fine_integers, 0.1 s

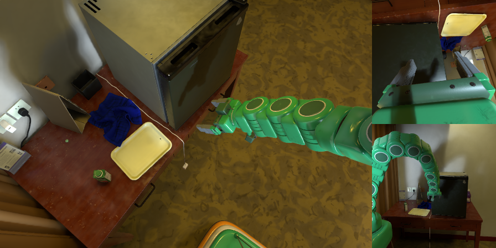R 490 -373 259, 69 7 -72, -10 99 0, 94. Camera 327 -45 1051, 24 -30 -92, -81 -59 -2
48978,-37316,25890,-1200,23676,531,9400

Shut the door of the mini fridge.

done
